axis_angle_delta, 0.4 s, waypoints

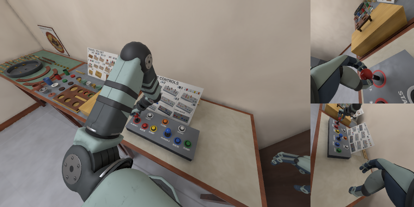R 392 -258 1133, 0 1 -100, 65 76 0, 53, tips 13 6 105, 20 72 105, 5 72 105, -8 34 55. L 364 391 932, 0 0 -100, 52 -85 0, 27, tips 13 -17 105, 20 -56 105, 5 -57 106, -8 -36 47. Base. Head 36 49. Camera 116 45 1519, 53 39 -76, 59 -81 0

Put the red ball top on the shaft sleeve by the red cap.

right position: 0.0 0.0 0.0; rotation: -0.39 0.91 0.13 0.1; thumb: 0.0 0.0 0.0; index: 0.0 0.0 0.0; middle: 0.0 0.0 0.0; ring: 0.0 0.0 0.0
left position: -0.1 0.1 -0.3; gripper: 1.3; thumb: 0.1 -1.7 -0.4; index: -0.1 0.7 -0.2; middle: 0.0 0.9 -0.3; ring: 0.0 0.1 0.1
base: 0.0 0.0 0.0
